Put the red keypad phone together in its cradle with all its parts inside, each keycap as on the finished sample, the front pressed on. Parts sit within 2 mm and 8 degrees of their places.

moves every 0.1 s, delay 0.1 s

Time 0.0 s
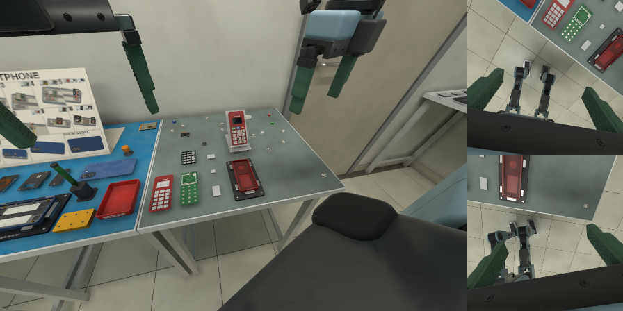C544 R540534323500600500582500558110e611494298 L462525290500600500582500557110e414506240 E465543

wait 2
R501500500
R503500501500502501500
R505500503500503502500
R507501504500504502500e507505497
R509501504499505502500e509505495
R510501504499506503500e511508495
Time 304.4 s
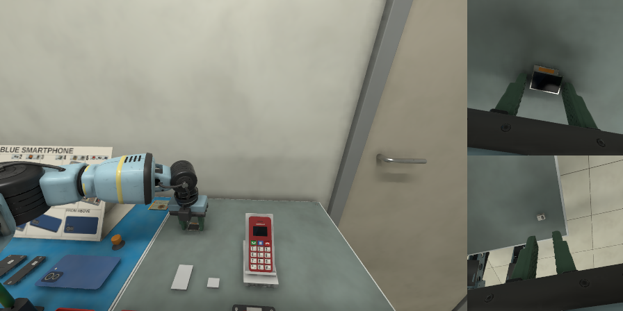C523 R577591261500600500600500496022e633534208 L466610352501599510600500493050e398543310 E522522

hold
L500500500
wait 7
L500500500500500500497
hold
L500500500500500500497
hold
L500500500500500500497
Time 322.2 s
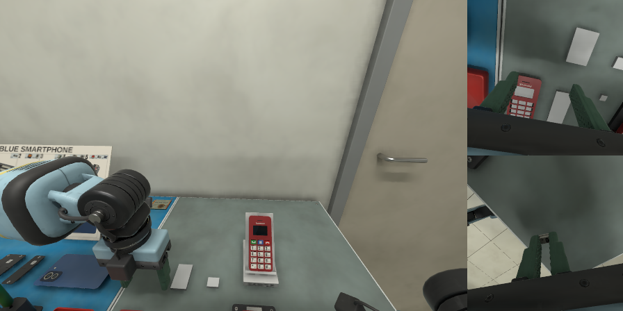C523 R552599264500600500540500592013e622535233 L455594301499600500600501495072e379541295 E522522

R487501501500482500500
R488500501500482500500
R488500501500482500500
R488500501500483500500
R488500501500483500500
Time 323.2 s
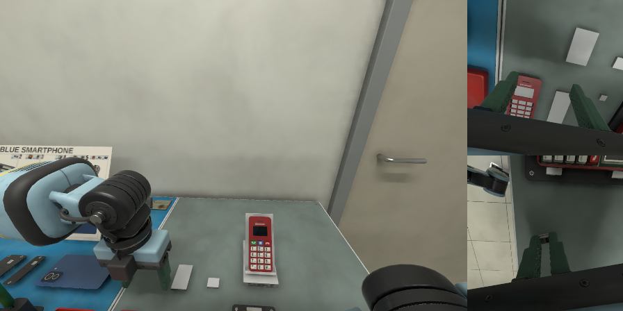C523 R539599265500600500474500597013e613535246 L455594301499600500600501495072e379541295 E522522

R487501500500482500500
R488501501500483500500
R488500501500483500500
R487500501500482500500
R488500501500482501500e489499508
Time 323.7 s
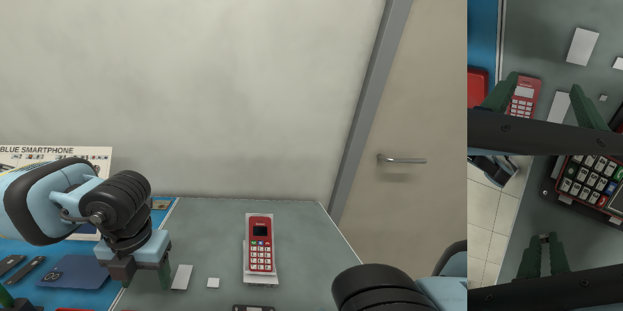C523 R532599265500600500443500582013e607537251 L455594301499600500600501495072e379541295 E522522

R488500501500482501500
R488500500500482500500
R488501499500483500500
R488500500501482500500
R488500501501482500500
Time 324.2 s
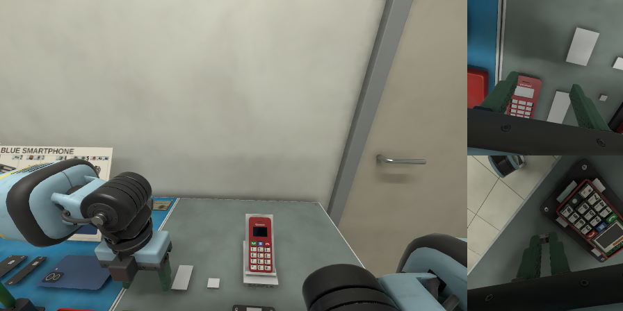C523 R525600266500600500419500559013e601538256 L455595302499600500600501495072e379541295 E522522

R487500501500482500500
R486500501499482500500
R486499500500483500500
R487499500500483500500
R487501501500483500500e488499507
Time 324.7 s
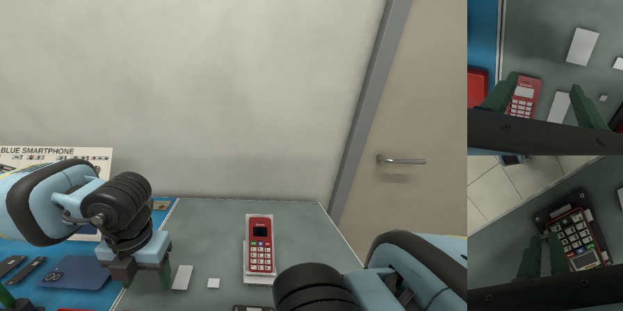C523 R518600266500600500404500529013e595539261 L455595302499600500600501495072e379541295 E522522

R488502501500486500500
R489502501500490500500
R490503500500494501500
R492503500500496501500
R495503500
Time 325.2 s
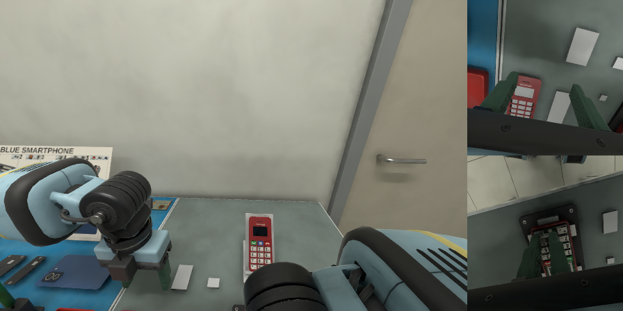C523 R512600266500600500400500507013e589539264 L455595301499600500600501495072e379541295 E522522

R497502500
hold
hold
hold
R500501501
R499503501
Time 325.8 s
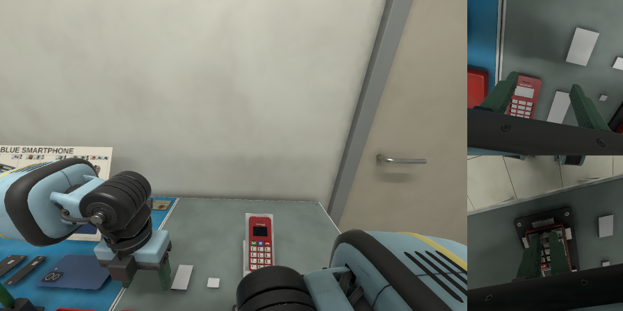C523 R510601266499600500400499505013e587540264 L455595301499600500600501495072e379541295 E522522

R499504500
R499504500
hold
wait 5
R500501499
hold
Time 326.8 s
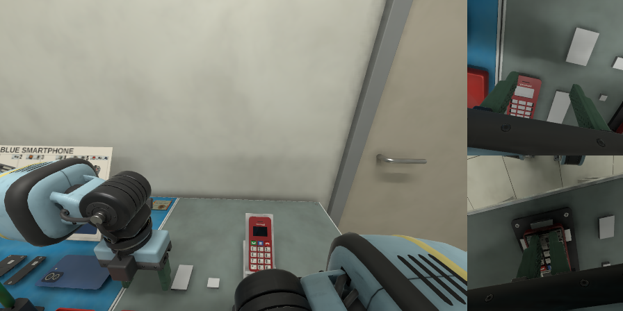C523 R510602267499600500400499505013e587541265 L455595301499600500600501495072e379541295 E522522

hold
hold
R500501500
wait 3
R500501500
hold
hold
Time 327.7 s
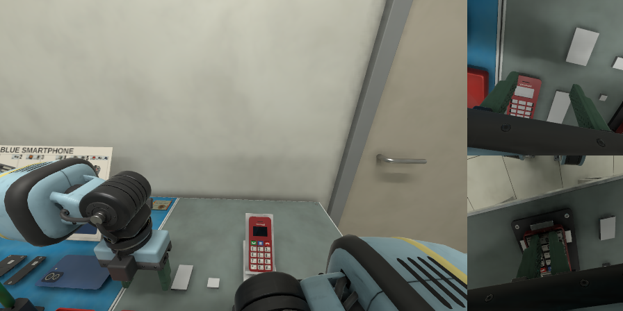C523 R510603266499600500400499505013e587541265 L455595301499600500600501495072e379541295 E522522

hold
R501500500
hold
hold
hold
R500501500
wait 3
R500500500500500499505
hold
R500500500500500500500
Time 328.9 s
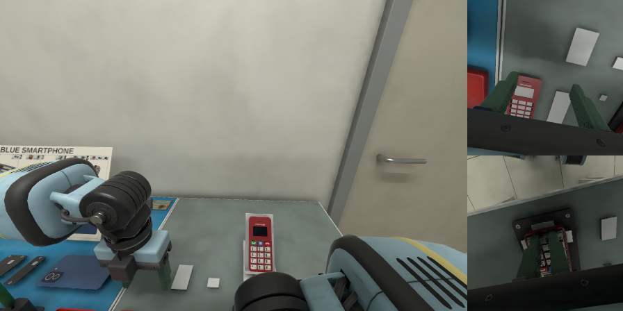C523 R510603266500600500400500505017e587541265 L455595301499600500600501495072e379541295 E522522

hold
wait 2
R500499501
R501497501500500500505
R503494501499502500500
R506492502499504500503
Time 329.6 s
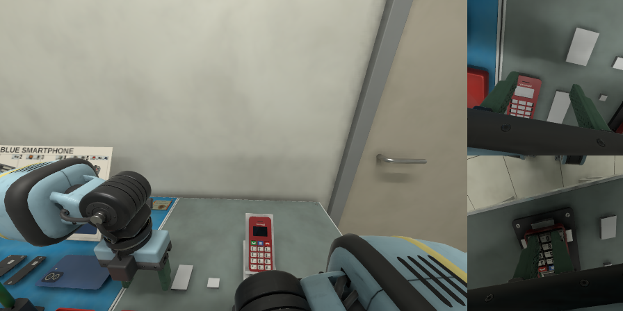C523 R510603267500600500400500505022e587541265 L455595301499600500600501495072e379541295 E522522

R511491504498507500500
R515490505496510501508
R519492506495513501500
R523494507495516501508
R523496508494517502500
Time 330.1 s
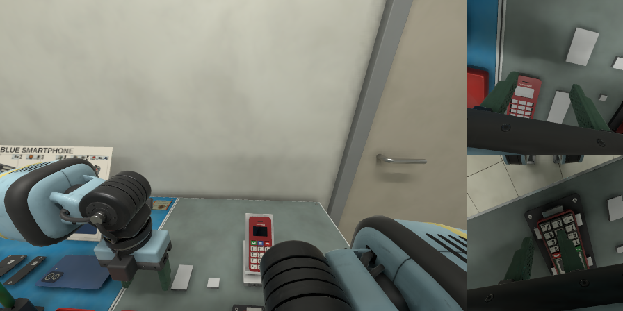C523 R517598269498600495402500520033e594540261 L455595301499600500600500495072e379541295 E522522

R520497509494516502507
R517499510494516502500
R515500511494516503508
R514501512494516503500
R513502512494516503508
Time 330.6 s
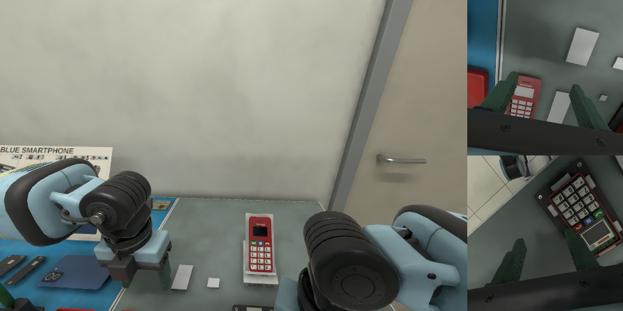C523 R527597274491598485413499549057e604543255 L455595301500600500600500495072e379541295 E522522

R512502513495515504500e511503491
R512502514495516505508e512504490
R513502514495516505500
R513502513495516505507
R513501513496516505500
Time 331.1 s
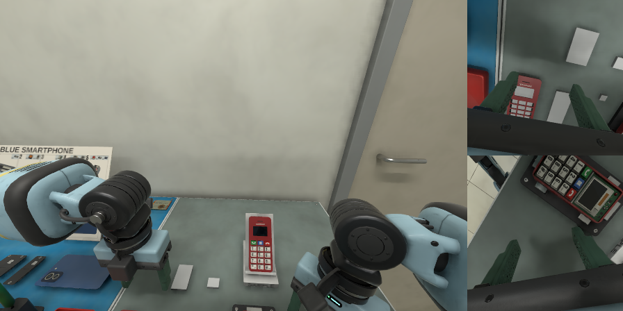C523 R534597281478595479431500572073e611546250 L455594301499600500600501495072e379541295 E522522

R513501513496516505508
R513501513497516506500
R512501513497516506508
R512501513497515506500
R511502515497515506508e509505490
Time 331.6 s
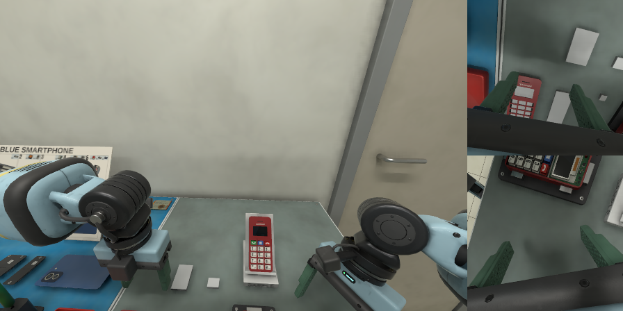C523 R541598288462591482456500590096e617550244 L455594301499600500600501495072e379541295 E522522

R511502516498516507500e509504489
R512501515499516507505
R511501513499514505500
R509502510499511504500
R506501508500507503500
